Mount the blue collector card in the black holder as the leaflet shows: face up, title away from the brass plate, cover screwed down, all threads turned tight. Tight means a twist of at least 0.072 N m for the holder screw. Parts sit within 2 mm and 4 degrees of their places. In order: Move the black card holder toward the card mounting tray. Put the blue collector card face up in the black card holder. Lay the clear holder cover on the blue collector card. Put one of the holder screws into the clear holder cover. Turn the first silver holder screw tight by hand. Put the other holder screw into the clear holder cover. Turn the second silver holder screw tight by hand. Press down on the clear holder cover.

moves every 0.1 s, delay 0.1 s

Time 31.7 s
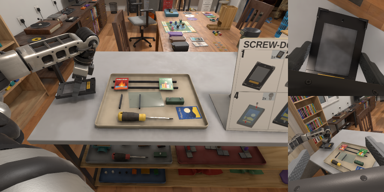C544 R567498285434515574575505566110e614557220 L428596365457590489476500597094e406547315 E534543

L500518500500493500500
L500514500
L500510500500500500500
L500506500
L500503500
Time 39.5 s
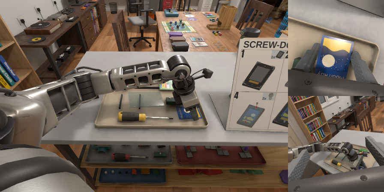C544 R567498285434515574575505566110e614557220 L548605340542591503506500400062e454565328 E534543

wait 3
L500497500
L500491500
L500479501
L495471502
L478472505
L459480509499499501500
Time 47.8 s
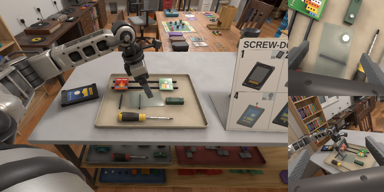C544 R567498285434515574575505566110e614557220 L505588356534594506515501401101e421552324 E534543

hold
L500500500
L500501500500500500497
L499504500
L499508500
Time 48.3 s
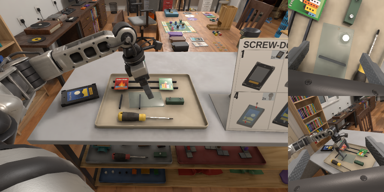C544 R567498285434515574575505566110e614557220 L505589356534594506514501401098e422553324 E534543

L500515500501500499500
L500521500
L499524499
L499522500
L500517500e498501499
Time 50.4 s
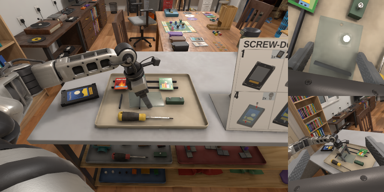C544 R567498285434515574575505566110e614557220 L505603356535593507514502401084e420556322 E534543

L499488500
L498477500
L493470501
L475474504500499500500
L455483507500498499500
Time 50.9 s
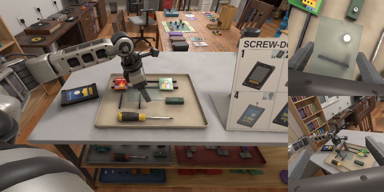C544 R567498285434515574575506566110e614557220 L502593356535593507514502401084e419552323 E534543

L443490508500497498500
L440494508500495498500
L441497508500494498500
L441499509500494498500
L440500510500494498500
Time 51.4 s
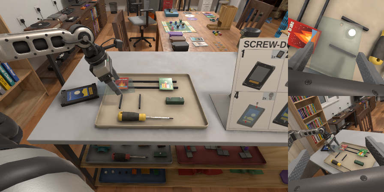C544 R567498285434515574575505566110e614557220 L475589360537592510521502402084e398534309 E534543

L440502509500494498500
L441504509500494498500
L444506509500494498500
L453508507500494498500
L464511505501495498500
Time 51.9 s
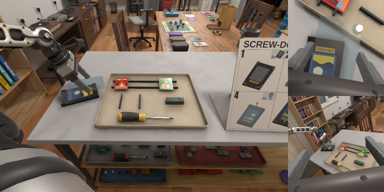C544 R567498285434515574575505566110e614557220 L443591365540591514532500405084e392516297 E534543

L478511503500497499500
L488509502500498500500
L496506500
L499502500500500500500
hold
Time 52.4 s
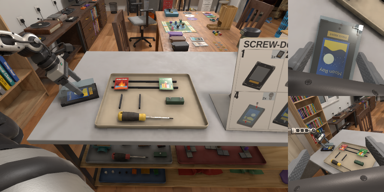C544 R567498285434515574575505566110e614557220 L432596367541590517537500407084e391515295 E534543

hold
L501503500
L501506499
L500510499500500499500
L500511499
L500510500
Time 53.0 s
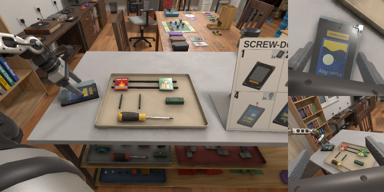C544 R567498285434515574575505566110e614557220 L432599367542589517537500407084e391516296 E534543

L500508500
L500505500
L500504500
L500503500
L500503500
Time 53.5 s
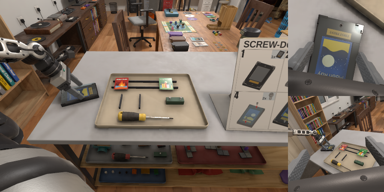C544 R567498285434515574575505566110e614557221 L432603367542589517537500407084e391518297 E534543

hold
hold
hold
L500500500500500500500
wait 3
L500500500500500500512
hold
hold
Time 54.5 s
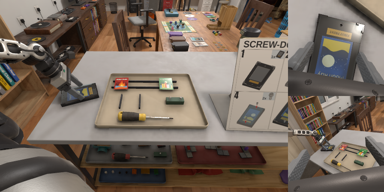C544 R567498285434515574575505566110e614557220 L432603367542589517537500407090e391518297 E534543

hold
hold
L500498500
L500493500
L500485500
L500478500
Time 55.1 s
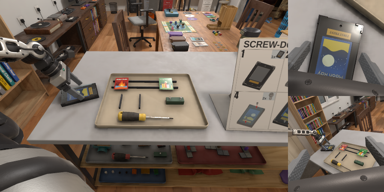C544 R567498285434515574575505566110e614557220 L432601367542589517537500407096e391517297 E534543

L500474500
L501474500
L500480500
L500488500
hold
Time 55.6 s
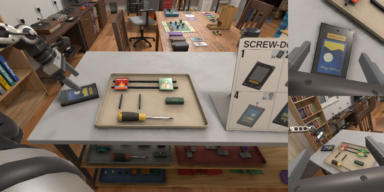C544 R567498285434515574575505566110e614557221 L432589367541589517537501407096e391513293 E534543

hold
L500500500
hold
L502500500499500500497
L506500499498498500500
L514500498497496501490
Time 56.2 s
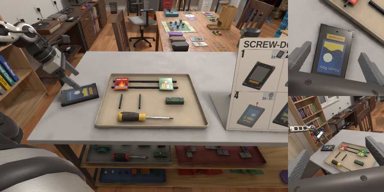C544 R567498285434515574575505566110e614557220 L432588367541590516538499407093e391512293 E534543

L524499497496493502500
L535498496494490503487
L546498494493488504500
L554498492492486504486
L557498492492486504500
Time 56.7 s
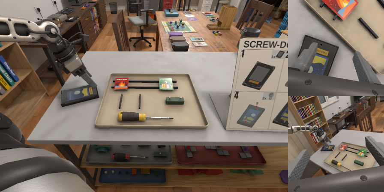C544 R567498285434515574575505566110e614557220 L450587364534593513553493415057e393514298 E534543

L557498493493485505487
L556498494493484505500e530580535
L556497495494484504487e546568536
L560496494495485505500
L560499492494485506492
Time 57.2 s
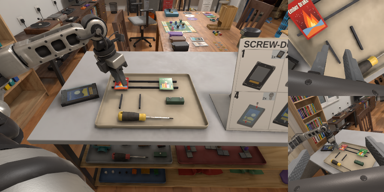C544 R567498285434515574575505566110e614557220 L481586361523597509574488434030e406546315 E534543

L559499492495485506500
L558499492495485505500e560506524
L558500492495485505500e556492521
L557501492496485505500e556485518
L557502492496485506500e557484512
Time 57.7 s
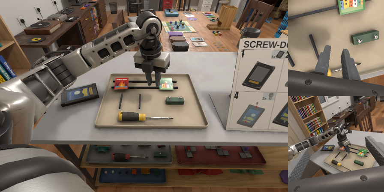C544 R567498285434515574575505566110e614557220 L513586357511599504591492459022e440555330 E534543

L552503493497485505500e555485507
L543505494498486505500e547490501
L532507496498489504500
L520508497499493502500
L509507498499496501500
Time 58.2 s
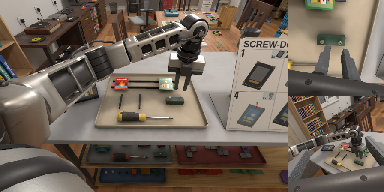C544 R567498285434515574575505566110e614557220 L535587354501600501598499481022e467549333 E534543

L503504500
hold
hold
hold
L500505500
L500510500
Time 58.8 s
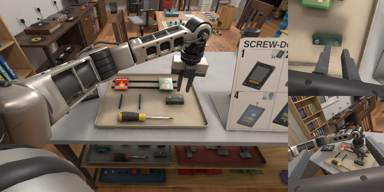C544 R567498285434515574575505566110e614557220 L538589353500600500599500484022e470549333 E534543

L500515500
L500519500
L500518500501500499500
L500514500
L500508501
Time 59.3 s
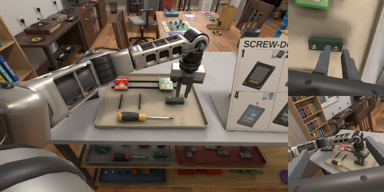C544 R567498285434515574575506566110e614557220 L538597353500600500599500484022e469553332 E534543

L500504500
hold
hold
L500500501500500500478
hold
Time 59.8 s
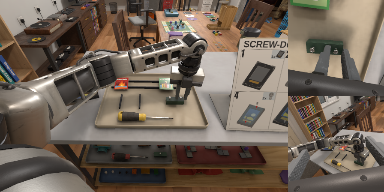C544 R567498285434515574575505566110e614557220 L538600353501600501599500484022e469554331 E534543

L500500500
hold
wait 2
L500495500
L498490500
L491485502500497500500
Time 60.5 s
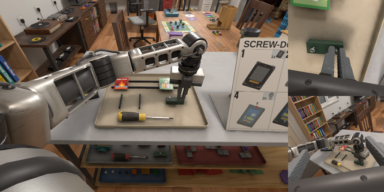C544 R567498285434515574575505566110e614557220 L538599353501600501599500484008e469553332 E534543

L480483504499493500500
L466485507499485500500
L455489509500477500500
L449493510500469500500e453495501
L447495510499464501500e453491499
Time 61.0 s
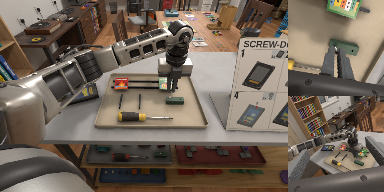C544 R567498285434515574575505566110e614557220 L526592356501600500600499501008e456551333 E534543

L446497511499462501500
L446498510499461500500
L446498510500461500500
L447499511500461501500
L447500511499461501500
